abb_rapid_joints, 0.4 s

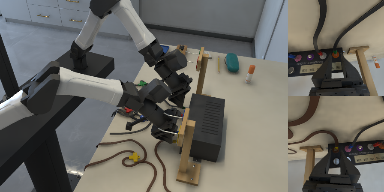R joints 39 65 50 22 105 29, 582 85 46, 69 21 -69, -13 98 17, 29. L joints 5 33 106 0 100 9, 557 281 46, 66 12 -74, -15 99 2, 29. Camera 751 -552 761, -31 71 -63, 91 41 2
T_ROB_R: MoveAbsJ [38.5,64.5,49.6,21.9,105.2,29.0], vmax, fine, tool0;
T_ROB_R: g_MoveTo 29.0;
T_ROB_L: MoveAbsJ [4.7,32.9,105.7,0.4,99.8,9.5], vmax, fine, tool0;
T_ROB_L: g_MoveTo 29.0;

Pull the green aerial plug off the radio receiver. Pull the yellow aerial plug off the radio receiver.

T_ROB_R: MoveAbsJ [38.0,69.8,41.3,24.9,105.0,28.9], vmax, fine, tool0;
T_ROB_L: MoveAbsJ [4.4,36.6,101.4,1.3,99.1,9.5], vmax, fine, tool0;
